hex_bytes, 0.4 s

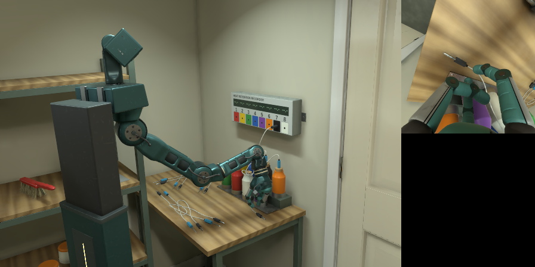R 220 701 1392, -14 97 20, -55 -24 80, 29, tips 0 29 106, 18 10 152, -17 10 152. Base. Camera 755, -1 25 97, 100 5 0

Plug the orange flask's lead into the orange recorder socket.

7FF7AA84F7FF7D48B3CD0800800800800800800800800800800800800
